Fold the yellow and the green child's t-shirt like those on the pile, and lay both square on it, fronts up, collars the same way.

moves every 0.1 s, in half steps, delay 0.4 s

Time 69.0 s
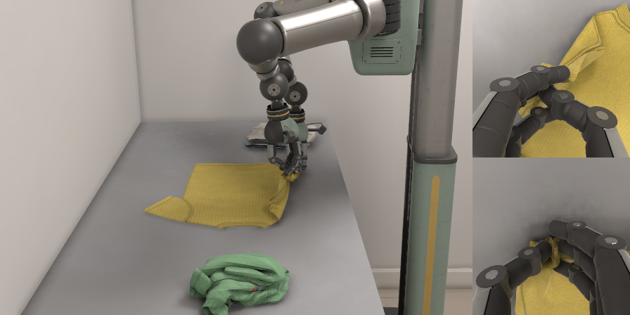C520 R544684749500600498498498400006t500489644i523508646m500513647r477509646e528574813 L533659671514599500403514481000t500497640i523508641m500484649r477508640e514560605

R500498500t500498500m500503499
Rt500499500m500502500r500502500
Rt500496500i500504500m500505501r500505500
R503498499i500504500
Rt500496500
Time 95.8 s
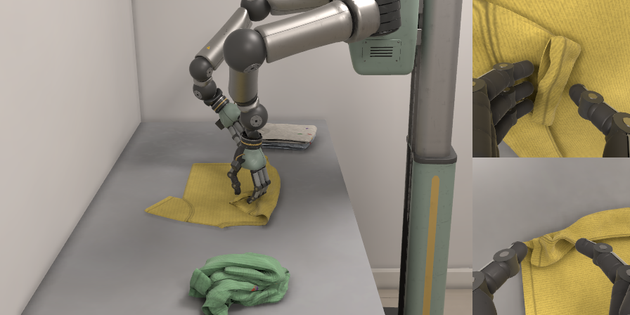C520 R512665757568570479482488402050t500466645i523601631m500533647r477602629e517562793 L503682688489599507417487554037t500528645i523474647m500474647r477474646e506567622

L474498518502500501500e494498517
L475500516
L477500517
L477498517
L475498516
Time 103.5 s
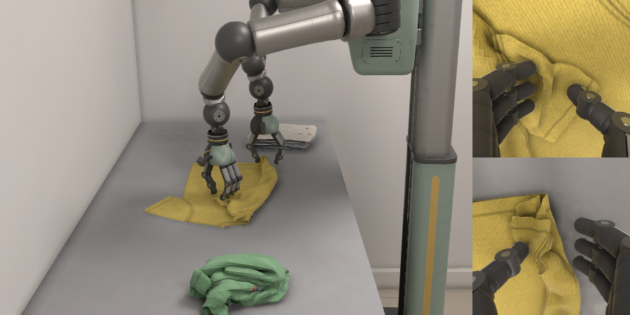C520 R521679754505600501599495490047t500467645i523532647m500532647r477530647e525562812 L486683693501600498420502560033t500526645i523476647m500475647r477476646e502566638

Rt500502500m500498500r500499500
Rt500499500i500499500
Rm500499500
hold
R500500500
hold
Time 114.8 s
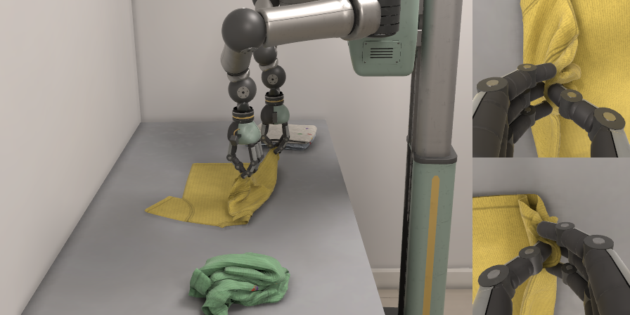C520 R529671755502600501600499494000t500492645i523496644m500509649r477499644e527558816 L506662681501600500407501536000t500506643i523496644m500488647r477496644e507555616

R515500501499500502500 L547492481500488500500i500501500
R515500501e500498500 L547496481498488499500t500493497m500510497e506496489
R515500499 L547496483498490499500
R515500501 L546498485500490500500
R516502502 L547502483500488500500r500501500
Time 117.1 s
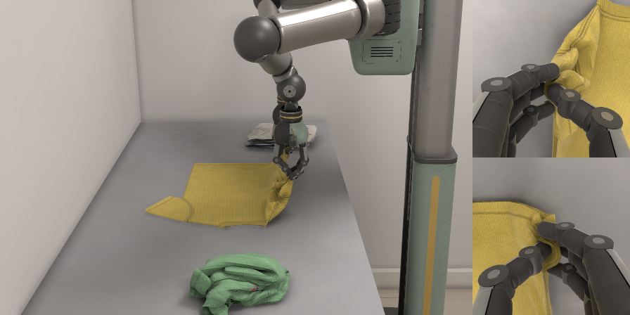C520 R537672756502600500600498494000t500492645i523496644m500509649r477499644e528560818 L535661669499600500400499509000t500505643i523498644m500488648r477498644e513559607

R486506503500500489500 L480510503500500506500i500501500
R487506501500500489500 L477508504501500509500
R487504501500500489500 L477506504501500509500
R487502501500500489500 L478506502502498507500
R485502501500500489500 L478506502502498507500
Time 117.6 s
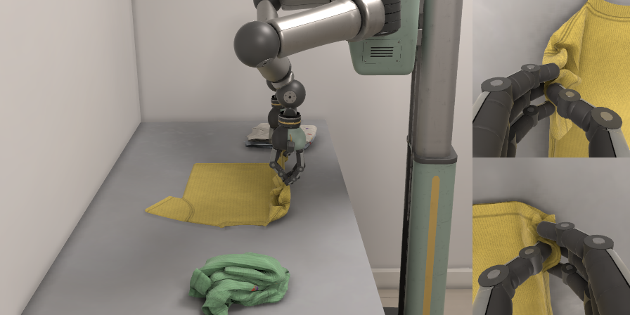C520 R535674756510599500599490495000t500492645i523496644m500509649r477499644e528560817 L531664670494600500401494508000t500504644i523499644m500488648r477498644e513562607

R484502503500500489500 L476506502501500509500e499496504
R484504503500500489500 L477504504499500508500e493496508
R484504503500500487500 L477504504499500508500
R486502503499500487500 L475504504501498509500
R487502501498500489500 L476506502502498507500
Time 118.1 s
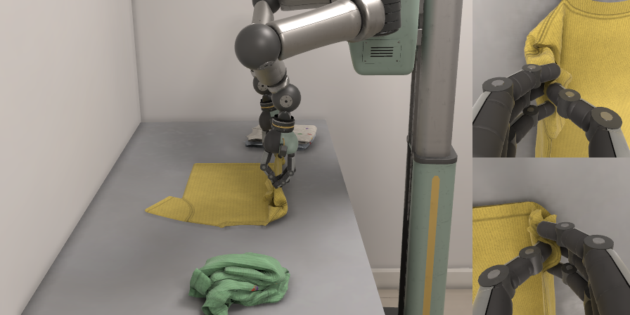C520 R531675757521598499598479495000t500492645i523496644m500509649r477499644e527561815 L524667670487599501401487508000t500504644i523499644m500488648r477498644e513562607

R487504501500500489500 L478506502502500507500
R485504501500500489500 L477506504501500509500
R484504503500502489500 L477508504499500508500
R486504503500502489500 L479510505499498508500
R486504503500500489500 L480510503501498509500
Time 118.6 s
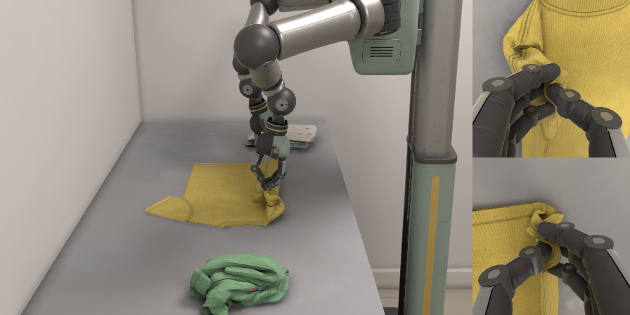C520 R526677757532595498595468495000t500492645i523496644m500509649r477499644e525562812 L517669671480598501402480507000t500504644i523499644m500488648r477498644e513563607

R487504501500500489500 L480512503502500507500
R487506501500500489500 L480512501502500507500
R487508501500500489500 L482514504501500509500
R487508501500500489500 L483516504501500509500
R487508501500500489500 L483518504502498507500
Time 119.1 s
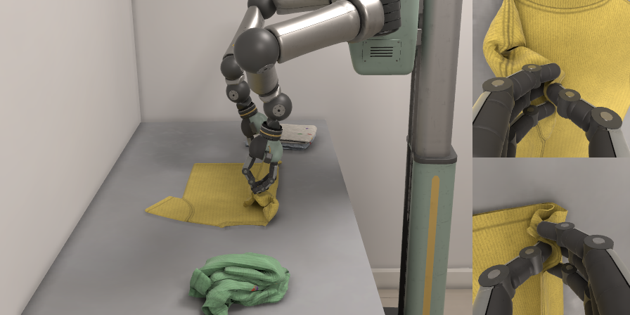C520 R522678757542591497590458495000t500492645i523496644m500509650r477499644e522564807 L510672672473596501404473506000t500504644i523499644m500488648r477498644e513565608

R489508502500500489500m500485494 L484518503500498506500
R490508503500500489500 L489516502500500506500
R492506504501500492500 L493514502500500506500
R496504500500500494500r500499500 L493512502500500506500
R497504501500500496500 L497510503500500504500
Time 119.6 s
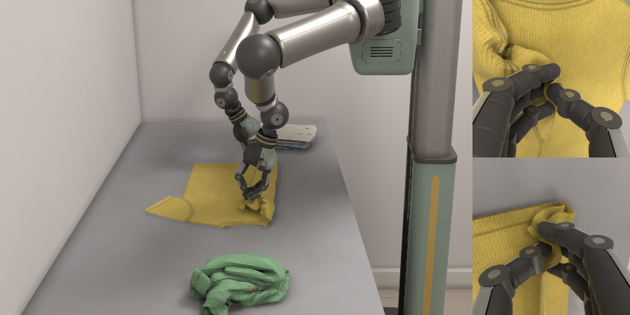C520 R518680758552585497585448495000t500492645i523496644m500510650r477499644e520567799 L505677673466594502406466505000t500504644i523499644m500488648r477498644e513569608

R499504502 L499508502
hold
R502500501
R502498501500500500500
R502498501
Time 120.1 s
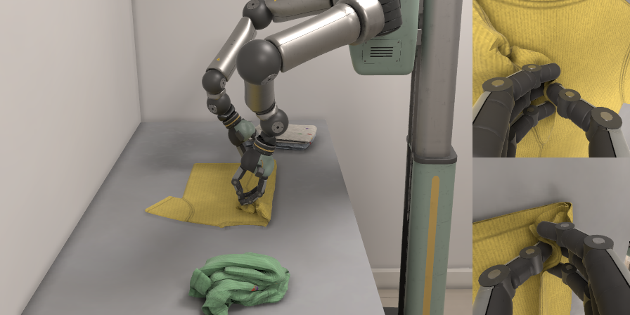C520 R516682758557582497582443495000t500492645i523496644m500510650r477499644e519569794 L503680673463593502407463505000t500504644i523499644m500488648r477498644e514572609

hold
hold
L501498503
hold
L501498503
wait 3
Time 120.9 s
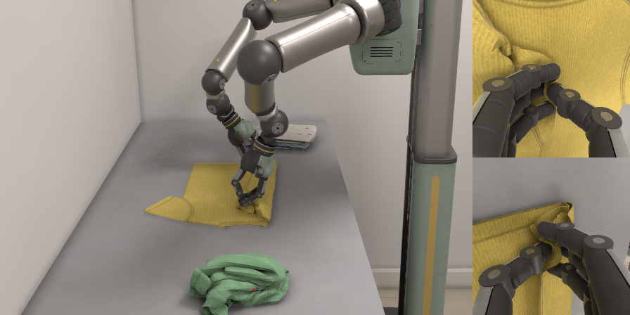C520 R516682758557582497582443495000t500492645i523496644m500510650r477499644e519570793 L503680674463593502407463505000t500504644i523499644m500488648r477498644e514572609

hold
R504498501 L504494501
R506496500 L504490500e497492503
R508492501 L506486500501500503500e498490499
R508492501 L508482501
R510492502 L511480500499500502500
R510492502499500497500 L511482500
R511492500 L513484500499500502500
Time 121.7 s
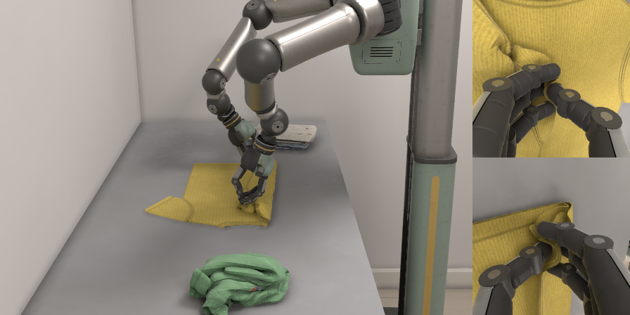C520 R517681758557582497582443495000t500492645i523496644m500510650r477499644e519569794 L503679674462592502408462505000t500504644i523499644m500488648r477498644e513570609

R511494500 L517486500
R513494500 L520490499499500502500
R513494500 L522496499
R513498500 L520504499501498503500
R513502500 L517510500
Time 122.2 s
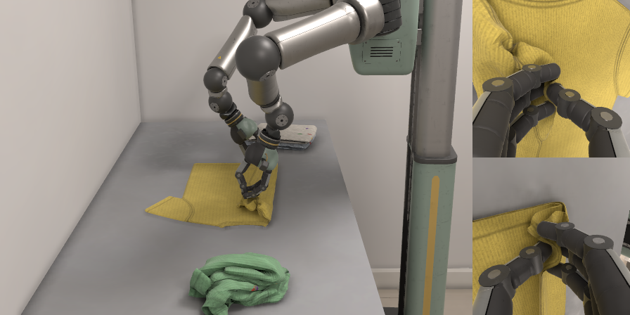C520 R519680758558581496581442495000t500492645i523496644m500510650r477499644e519568796 L506674673461592502408461505000t500504644i523499644m500488648r477498644e513569609

R511504500 L515516499499500502500
R506506500 L511518500
R502508501 L508518501499500502500
R500508500 L506516500
R499506502 L504512500501500503500
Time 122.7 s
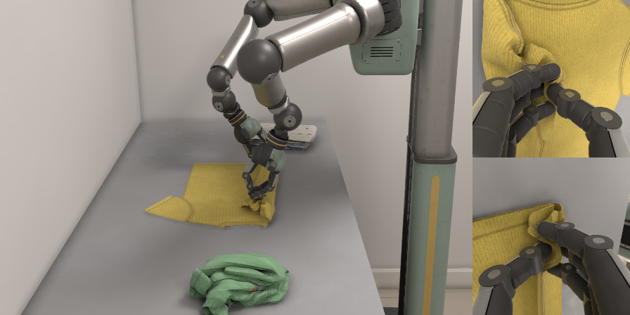C520 R522680758558581496581442495000t500492645i523496644m500510650r477499644e520568798 L510676673459591502409459505000t500504644i523499644m500488648r477498644e514572609

R499504502 L504508501
R502502501 L504504501
hold
hold
hold
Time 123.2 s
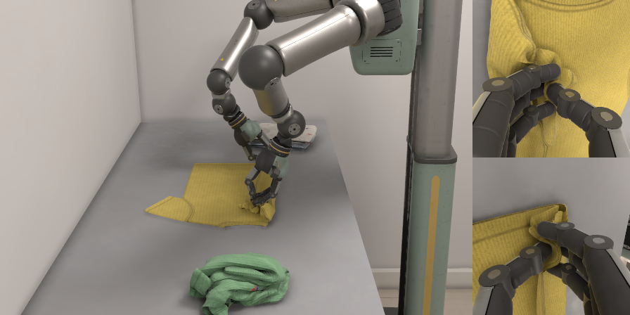C520 R521682758558581496581442495000t500492645i523496644m500510650r477499644e520570797 L511680673458591502409458505000t500504644i523499644m500488648r477499644e515575609

hold
R502498501t500509495i500502500m500488494r500501500 Lt500494497i500499500m500511496r500499500
Rt500503498i500508502m500494496r500506502 Lt500500499i500495501m500507497r500496501
Rt500498500i500512503m500499497r500510502 Lt500506501i500492502m500504498r500493502
R502498501t500496500i500511502m500499497r500509502 Lt500506501i500493502m500503498r500493502
Ri500507501r500506501 Lt500506501
Ri500503500m500498498r500502500 Lt500505501m500502499
R502498501t500496500i500504500m500502499r500504500 L499496502t500504500i500496500m500498499r500496500
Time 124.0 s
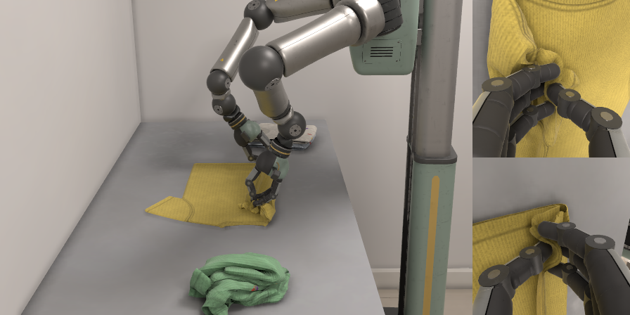C520 R522682758558581496581442495000t500492645i523500645m500510649r477502645e520570797 L512681673458591503409458505000t500505644i523497645m500488648r477496645e515575609

R502496501t500498500i500502500m500502500r500502500 Lt500501500i500498500m500499500r500498500
R500496500t500496500i500505500m500505501r500505500 L502496501t500503500i500495500m500495500r500496500
R500496500t500499500i500502500m500502501r500502500 L502496501t500501500i500498500m500498500r500498500
R499496502t500496500i500505500m500505500r500504500 Lt500504500i500495500m500495500r500496500
R501496503t500499500i500502500m500502500r500501500 L501496503t500501500i500499500m500499500r500499500
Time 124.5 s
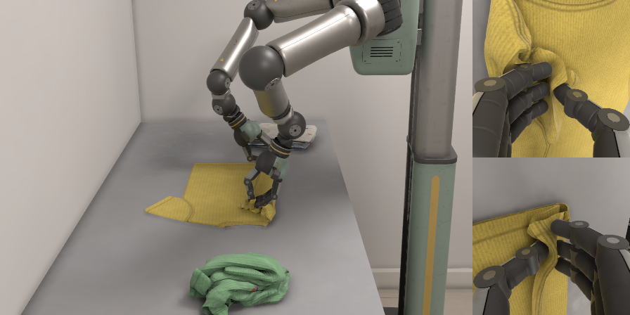C520 R521682758558581497581442495005t500488645i523510646m500510646r477510646e520570797 L511680673458591503409458505005t500513645i523490646m500490646r477489646e515575609

R502496501t500495500i500504500m500504500r500504500 L501494503t500504500i500496500m500496500r500496500
R502496501t500498500i500501500m500501500r500501500 L500494500t500502500i500499500m500499500r500499500
R500496500t500495500i500504500m500504500r500504500 L500496500t500505500i500495500m500496500r500496500
R500496500t500499500i500501500m500501500r500501500 L502496501t500501500i500499500m500499500r500499500
R500496500t500496500i500504500m500504500r500505500 L501496503t500504500i500496500m500496500r500496500
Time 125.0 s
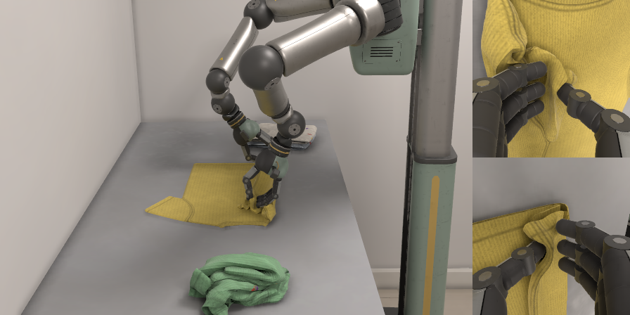C520 R521681758558581496581442495013t500484645i523515646m500514646r477514646e519569797 L511680673458591503409458504012t500515645i523486646m500486646r477486646e515574609

Rt500494500i500507500m500507500r500507500 Lt500507500i500493500m500493500r500493500
Rt500494500
R502498501 L502498501
hold
L502496501
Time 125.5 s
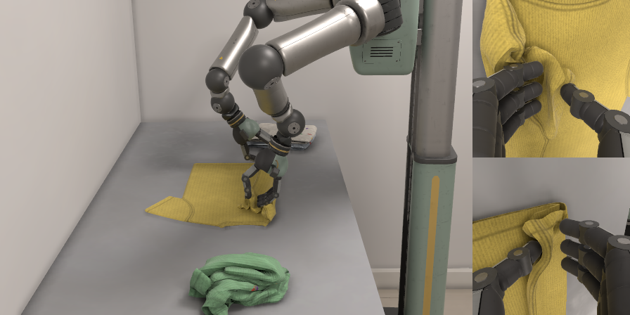C520 R521680758558581496581442495021t500480645i523519646m500518646r477519646e519569797 L511679673458591503409458505020t500520645i523482646m500482646r477482646e515574609

R501492503501498503500 L500488500498502499500
R497482501500498506500 L500478500499504497500
R493474502499500508500e498472512 L498468499498506495500
R489468502500500511500 L494458500496508492500
R482464502501500513500 L481450499497510490500e494450493
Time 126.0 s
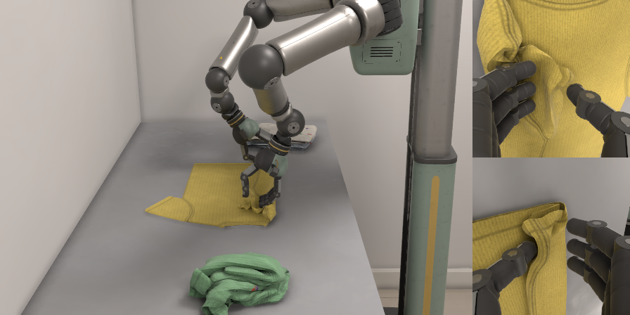C520 R520680758557582497582443495032t500475645i523524646m500524646r477524646e519568797 L511678673458591503409458505032t500526645i523476646m500476646r477476646e514574609

R477462500501500515500 L471450498497510490500
R470464500501500515500 L463452497497510490500
R464466499501500515500 L454458498495512490500
R463472501501500515500 L448468498495512490500
R460478500501500515500 L443474498498512489500
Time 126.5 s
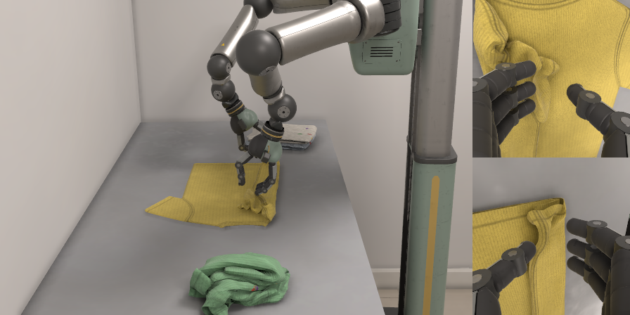C520 R515671758548588498588452495032t500475645i523524646m500524646r477524646e520559802 L506667673465594504407465513032t500526645i523476646m500476646r477476646e513563607

R458482499501500515500 L443480498498510489500
R458484499500500517500 L441484499497510490500
R457488501500500517500 L440490501497512490500e485480518
R454492502501500515500 L438492500497512490500e483484523
R454494502501500515500 L440496501497512490500
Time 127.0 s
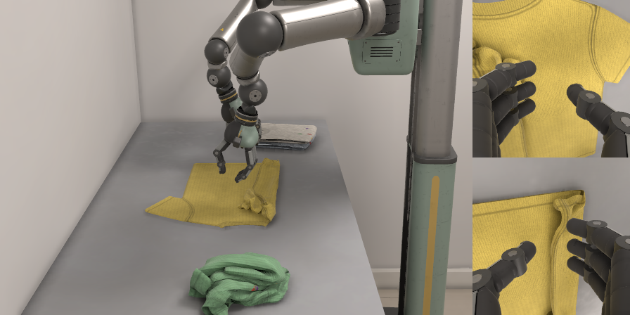C520 R504665758535594499594465495032t500475645i523524646m500524646r477524646e520553804 L492659672476597504406475524032t500526645i523476646m500476646r477476646e514555604

R455498500501500515500 L439500503497512490500
R454500502500500517500 L438500505495512490500
R454504502500500517500 L439504503495510490500
R457506505501500515500 L441506504497510490500
R458508504501500515500 L442508506497512490500
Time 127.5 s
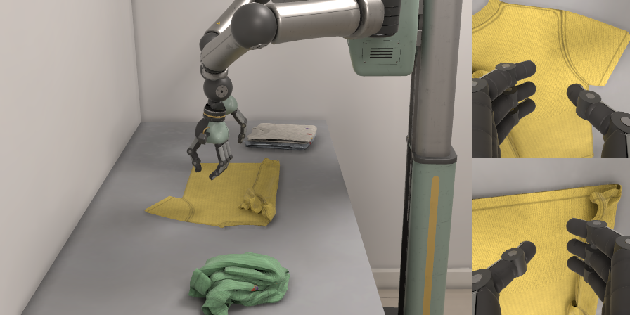C520 R491663758521598499598479495032t500475645i523524646m500524646r477524646e520551803 L475658672486599503408485535032t500526645i523476646m500476646r477476646e510551610

R463508503501500515500e495502490 L447508506496510492500
R465508502501500515500 L454508504498508493500
R473508503500500511500 L464506504498508495500
R482508504501500509500 L475506504498506495500
R490502503 L486500503
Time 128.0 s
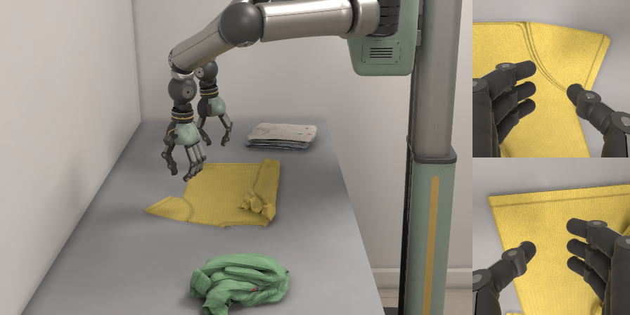C520 R478665759506600500600494495032t500475645i523524646m500524646r477524646e519551801 L458660673496600501411496545032t500526645i523476646m500476646r477476646e504552624

L496498500
hold
hold
hold
hold
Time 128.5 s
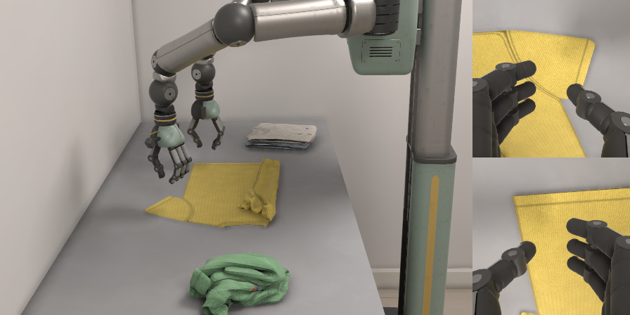C520 R473667760500600501600500495032t500475645i523524646m500524646r477524646e519552801 L451662674500600500413500549032t500526645i523476646m500476646r477476646e502554632

L519500501500498500500
L538504501500494500500
R503498499 L558506500500490500500
L570508501500488500500
L575510500500488500500
L575512500500488500500t500501500m500499500r500499500
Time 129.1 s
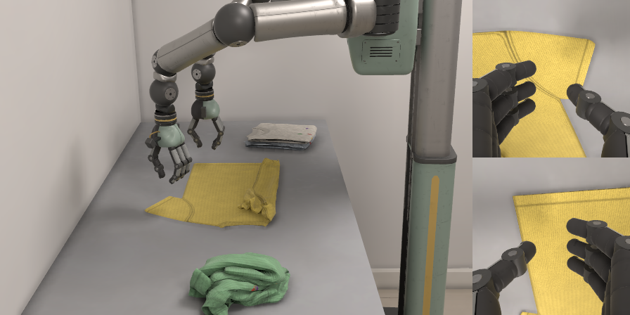C520 R473667760500600501600500495032t500475645i523524646m500524646r477524646e519552801 L454662674500600500412500548032t500526645i523476646m500476646r477476646e502554629

L575512500500488500500e509506476
L574510502500486500500
L574508502500486500500
L574508502500488500500i500499500
L574510502501488498500
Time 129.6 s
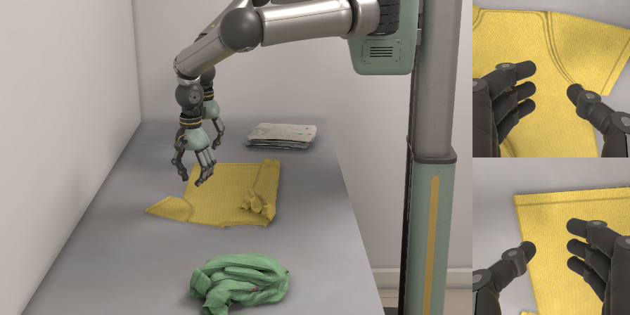C520 R473666760500600501600500495032t500475645i523524646m500524646r477524646e519552801 L472665674500600500407500538032t500526645i523476646m500476646r477476646e506556619

L570510501501488498500
L559508501500490500500
L544506502500492500500
L525504501
hold
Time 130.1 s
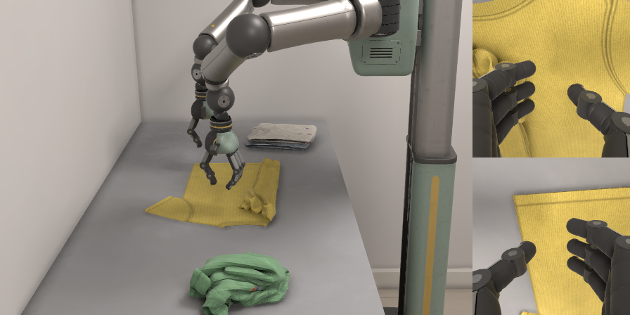C520 R473666760500600501600500495032t500475645i523524646m500524646r477524646e519552801 L492668674500600500403500526033t500526645i523475646m500475646r477475647e509559613

R502498501 L502498501
hold
hold
L502506501500502500500
L503516499500504500500i500501500
L503526499499506497500
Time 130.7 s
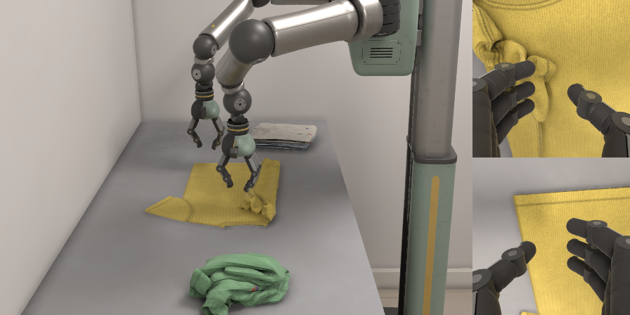C520 R472667760500600501600500495032t500475645i523524646m500524646r477524646e519552801 L500669674500600500402500521033t500526645i523475646m500475646r477475647e510561611

L503530499499506497500t500499500m500501500r500501500
L504530500500508500500e496510511
L503530499500508500500
L503530499499508497500
L504530500499506497500
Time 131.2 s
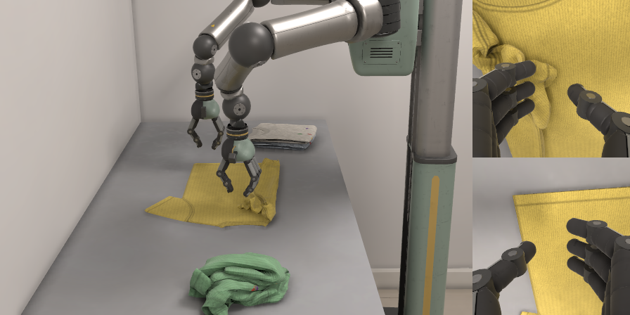C520 R473666760500600501600500495032t500475645i523524646m500524646r477524646e519552801 L500675674501600499403501525033t500526645i523476646m500475646r477475647e510564613

L503526499500506500500
L503520499500504500500
L503510499500502500500
hold
hold
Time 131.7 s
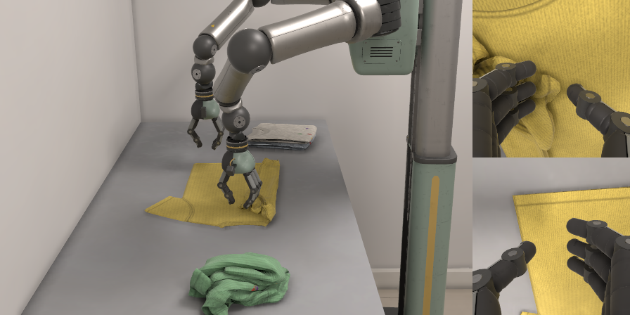C520 R473667760500600501600500495032t500475645i523524646m500524646r477524646e519552801 L500683674502600499405503532032t500526645i523476646m500476646r477476646e509567616

Lt500498500i500501500m500501500r500501500
hold
Lt500494499i500502500m500502500r500503500
L502498501t500499500i500499500m500499500r500499500
Lt500496499i500502500m500502500r500502500
Lt500499500i500501500m500501500r500501500
Lt500501500m500500501r500500501
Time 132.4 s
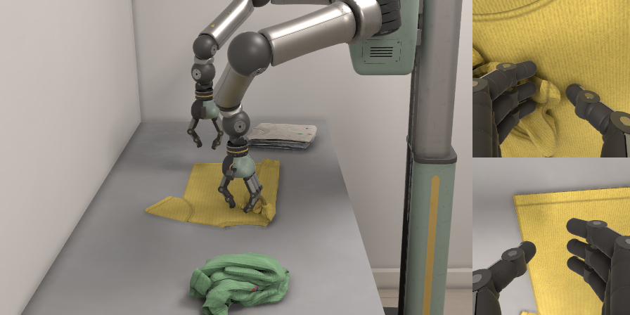C520 R473666760500600501600500495032t500475645i523524646m500524646r477524646e519552801 L500684673503600499406503533029t500523645i523477646m500477646r477478646e509568616

Lt500496499i500501500m500501500r500502500
Lt500500501m500501500r500501500
Lt500500501i500500501
Lt500496499i500502500m500503499r500504499
Lt500490497i500505499m500506499r500506499
Lt500488496i500507498m500507498r500507498
Lm500506499r500506499
Lt500494498i500505499m500505499r500505499
Lt500496499
Li500503500m500503500r500503500
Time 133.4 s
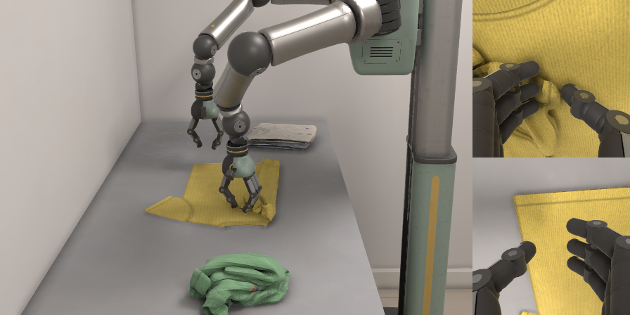C520 R473666760500600501600500495032t500475645i523524646m500524646r477524646e519552801 L500684673503600499406503533016t500515643i523481646m500482646r477483646e509568616

Lt500497500i500503500m500503500r500503500
hold
Lt500497500i500503500m500503500r500503500
Lt500496499
Li500502500m500504499r500503499
Lt500496498i500502499r500503499
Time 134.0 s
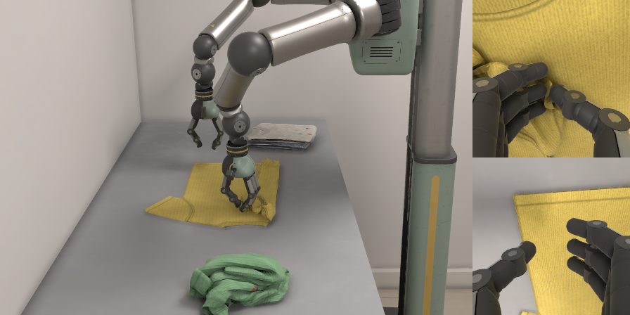C520 R473666760500600501600500495032t500475645i523524646m500524646r477524646e519552801 L500684673503600499406503533001t500507642i523489645m500488645r477490645e509568616

Lm500505499
Li500502500
Lt500496499
hold
Lt500495498m500506498r500501500
Lt500495498i500501500r500502500
Lm500507498
hold
Lt500495498i500501500
Lr500501500
L502496501t500494498
L504490501
L506480502i500501500m500508498r500502500
L508472501m500509497
L510466502t500494497
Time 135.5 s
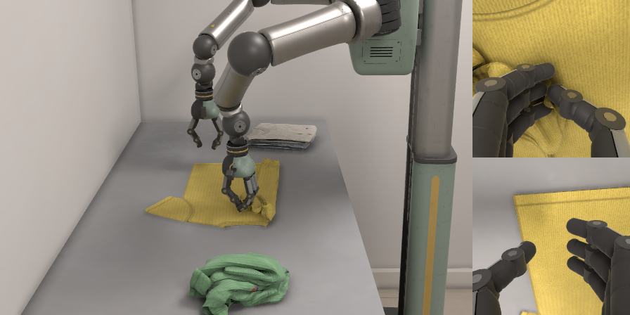C520 R473666760500600501600500495032t500475645i523524646m500524646r477524646e519552801 L500684673503600499406503533000t500505642i523494645m500488647r477495645e509568616

L514462503t500493497i500501500
L516458504500498500500
L518458503
L521458501i500501500r500501500
L525460501499500502500m500510497
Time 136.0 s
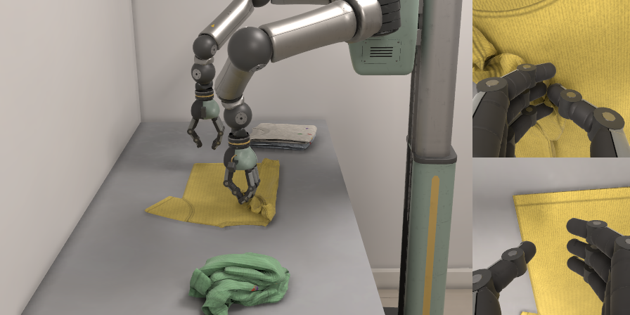C520 R473666760500600501600500495032t500475645i523524646m500524646r477524646e519552801 L502677674502600499406502533000t500505643i523495645m500488647r477497645e509564614

L527462502
L528464500t500493497r500501499
L530464500500498500500
L532466501i500501500e500478494
L533468502r500501500
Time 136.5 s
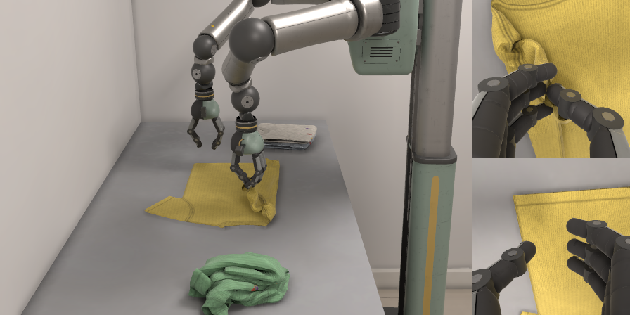C520 R473666760500600501600500495032t500475645i523524646m500524646r477524646e519552801 L508666674501600499405501532000t500505643i523496645m500488648r477497645e510559611

L534468500500500500500
L537470499m500511496
L537474499500498500500t500493497
L539474499
L540476500
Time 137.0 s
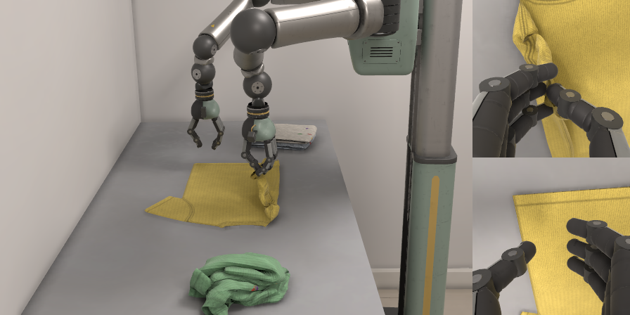C520 R473666760500600501600500495032t500475645i523524646m500524646r477524646e519552801 L516657674501600500405501531000t500504643i523497645m500488648r477498644e511554609

L539480499t500492496
L539484499499500502500e494478511
L534488500e491466514
L528492500500500500500e495476509
L519496501e498496506
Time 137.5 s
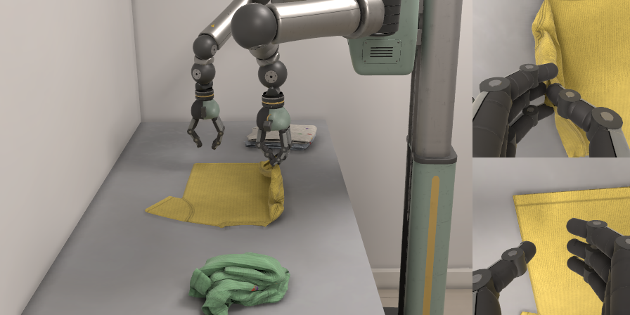C520 R473666760500600501600500495032t500475645i523524646m500524646r477524646e519552801 L526650673501600500405501530000t500504643i523497645m500488648r477498644e511551608

L511498500e500504500
Le501500498
hold
hold
hold
